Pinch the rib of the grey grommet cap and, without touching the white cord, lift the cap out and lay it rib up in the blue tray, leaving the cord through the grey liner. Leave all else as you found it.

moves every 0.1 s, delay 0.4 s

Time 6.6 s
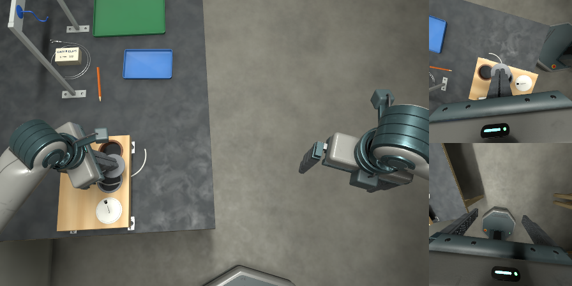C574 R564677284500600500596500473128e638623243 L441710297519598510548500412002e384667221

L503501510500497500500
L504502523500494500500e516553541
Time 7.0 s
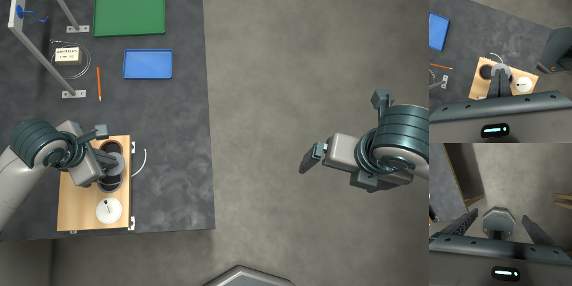C574 R564676283500600500596500473128e638623243 L441710298519598511550500413002e385668222

L514506564500483501500e541540567
L515506569500482501500e539515560
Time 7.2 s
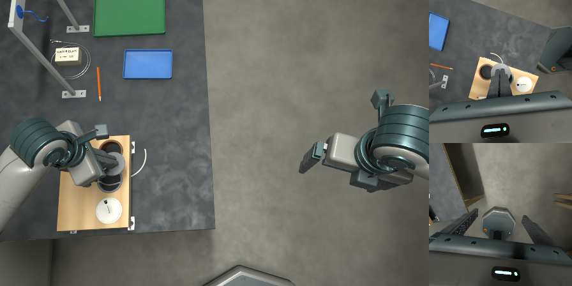C574 R564676283500600500596500473128e638623243 L442709299519598511551500414002e386674226

L515505571501482501500e535500551
L514505571502481501500e533489546
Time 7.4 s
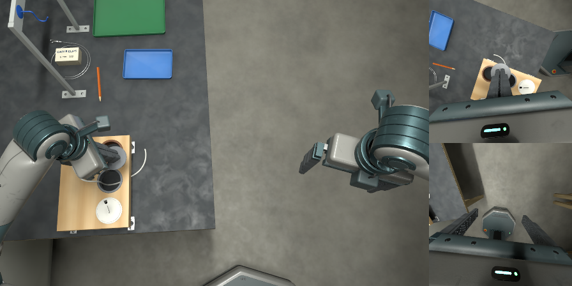C574 R564677284500600500596500473128e638623243 L442710305519598512556499417002e391685236

L512505572502481501500e535488544
L512505571502481501500e540492545
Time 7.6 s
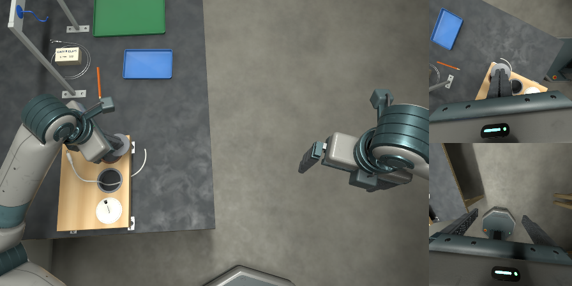C574 R564677284500600500596500473128e638623243 L443712313518598513562499421002e394688241

L512505572502481501500e546494547
L512507571502481501500
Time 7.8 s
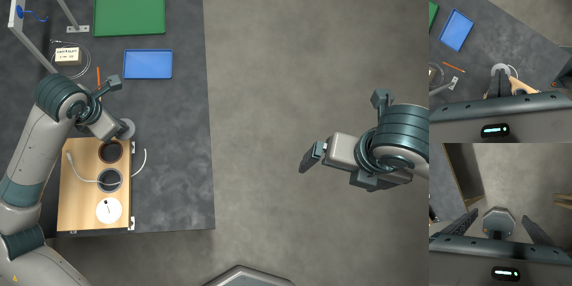C574 R564677284500600500596500473128e638623243 L446713327516598514571498429002e402688254

L512509571502481501500
L512513569502481502500
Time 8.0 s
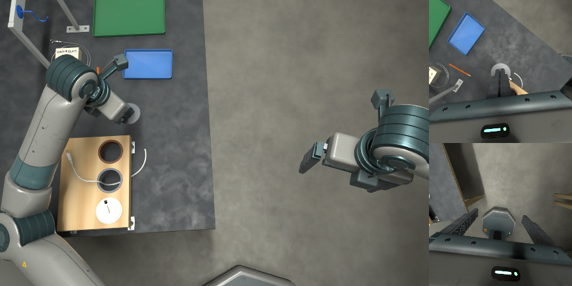C574 R564677284500600500596500473128e638622243 L448714335515598515576499435002e405687257

L512520567502481502500
L511526563502481502500
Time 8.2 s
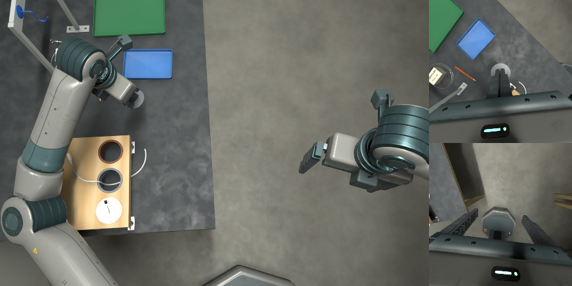C574 R564677284500600500596500473128e638622243 L450715347513598516582498443002e412686265

L509531553502483501500
L506533541502485501500
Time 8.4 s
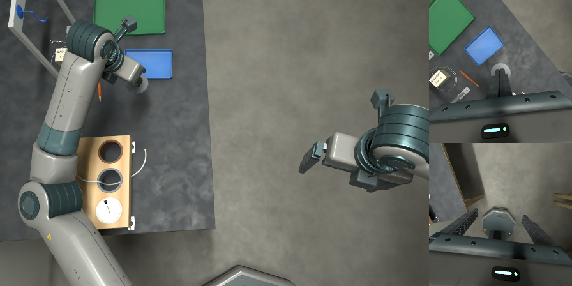C574 R564677284500600500596500473128e638622243 L452717361511598518588498453002e424685275

L504530527502488501500
L502524516502491501500
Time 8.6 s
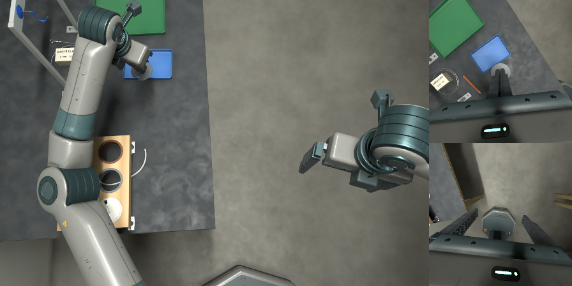C574 R564677284500600500596500473128e638622243 L454720371509598519593499463002e434684282

L501515508
hold
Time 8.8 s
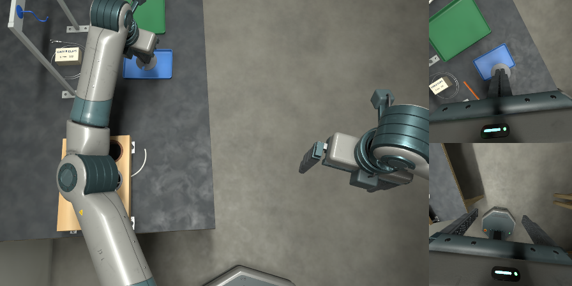C574 R564677284500600500596500473128e638622243 L455724378508598519595499469002e438683284

hold
hold
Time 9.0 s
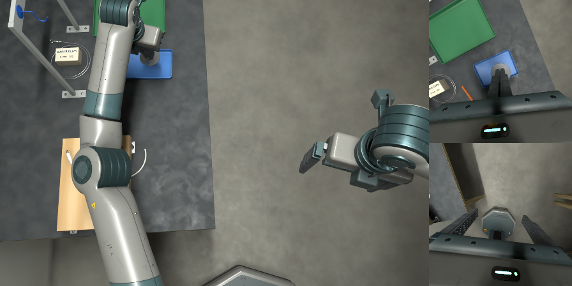C574 R564677284500600500596500473128e638622243 L456730384506598521597499478002e445684287

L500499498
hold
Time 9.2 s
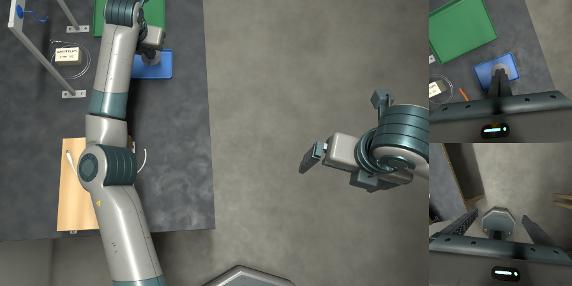C574 R564677284500600500596500473128e638622243 L456732386505598521598500480002e446684288

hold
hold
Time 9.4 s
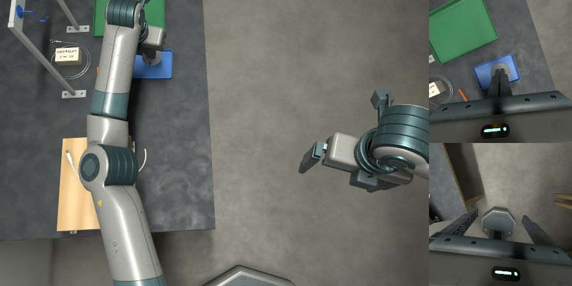C574 R564677284500600500596500473128e638622243 L456733386504598522598500481002e446684288

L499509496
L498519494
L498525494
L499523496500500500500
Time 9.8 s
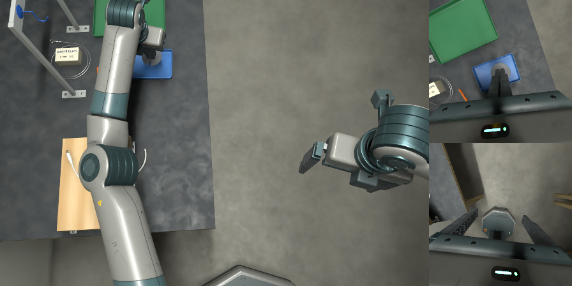C574 R564677284500600500596500473128e638622243 L456733386504598522598500481002e446685288

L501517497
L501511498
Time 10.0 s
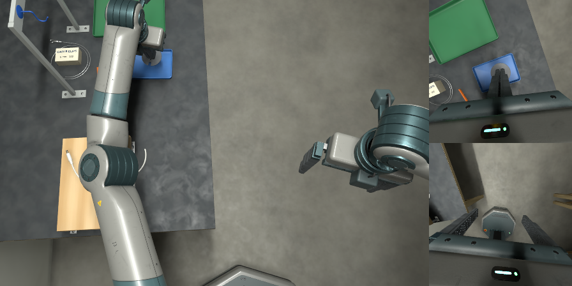C574 R564677284500600500596500473128e638622243 L456735386504598522598500481002e445686287

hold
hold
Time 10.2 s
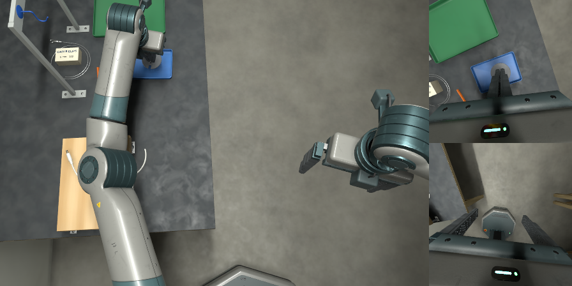C574 R564677284500600500596500473128e638622243 L455739385504598522598500481002e444689286

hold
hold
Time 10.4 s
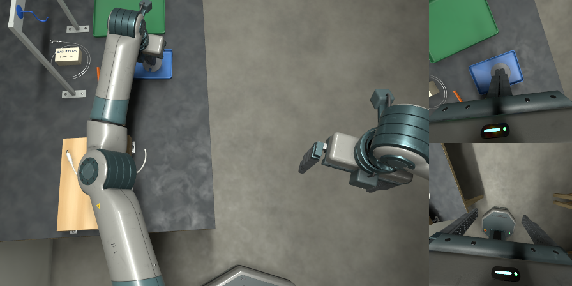C574 R564677284500600500596500473128e638622243 L455742385504598521598500481002e444690286

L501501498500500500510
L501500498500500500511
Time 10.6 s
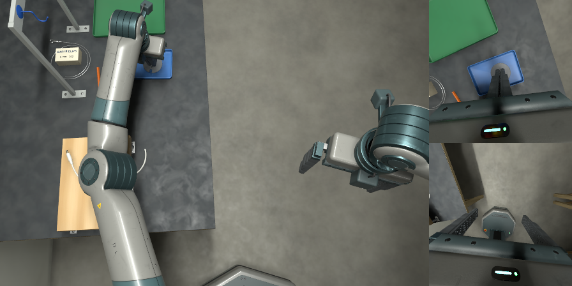C574 R564677284500600500596500473128e638622243 L455742385504598522598500481002e444690286

L501498499
L501494499
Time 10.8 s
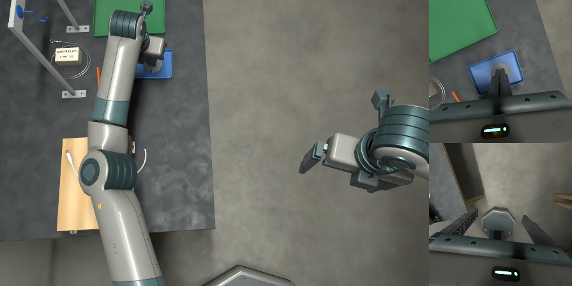C574 R564677284500600500596500473128e638622243 L455742385504598522598500481002e444690286

L501485498
L501473497500500500540
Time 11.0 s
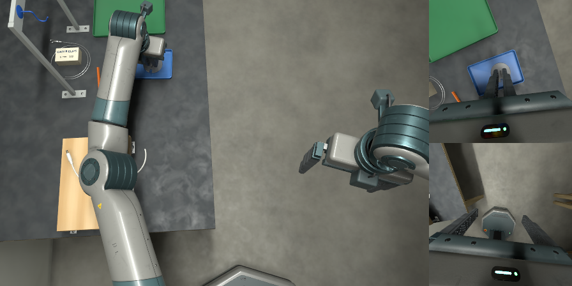C574 R564677284500600500596500473128e638623243 L455743385504598521598500481013e444691286

L499458490500500500540
L498446481500500500517e484481495
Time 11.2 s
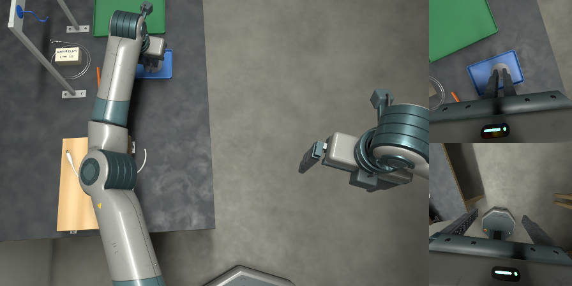C574 R564677284500600500596500473128e638622243 L455743385504598521598500481013e444690286

L496442469e470484487
L495444460
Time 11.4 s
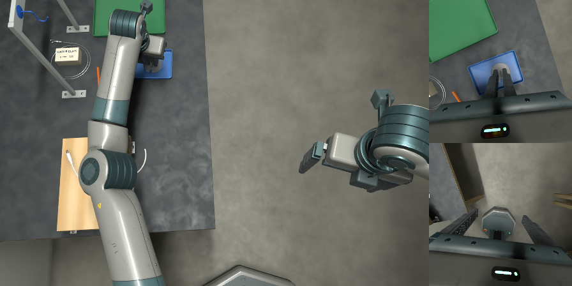C574 R564677284500600500596500473128e638622243 L455740385504598521598500481043e444689286

L494451457
L495459460
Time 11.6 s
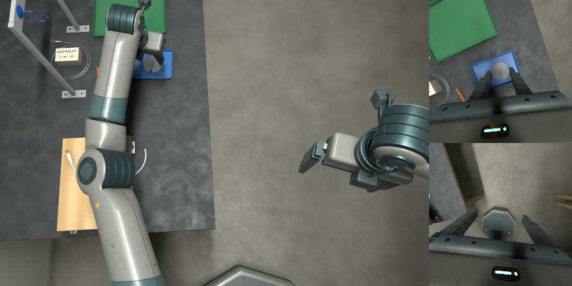C574 R564677284500600500596500473128e638622243 L455733383504598521598500481060e442686286

L497472471
hold
